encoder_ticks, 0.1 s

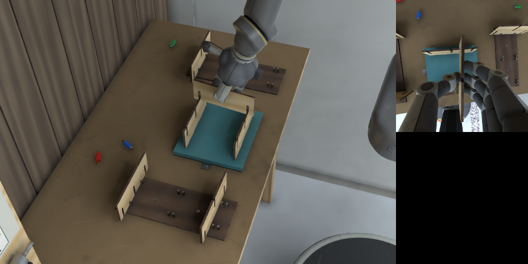R joints -5 40 -7 127 25 -7 70, 558 -42 1023, 33 -11 -94, -4 -99 11, 0, tips 0 -13 175, 30 10 178, 0 10 177, -30 11 177. Torso joints 995. Base. Camera 131 965 2083, 30 -59 -74, -91 -42 -3
1991,2498,1969,3491,2333,1972,2842,0,0,-13,175,30,10,178,0,10,177,-30,11,177,995,0,0,2048

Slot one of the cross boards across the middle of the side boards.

2010,2505,2000,3488,2307,1961,2824,0,0,11,162,30,-3,173,0,-2,172,-30,-2,172,995,0,0,2048
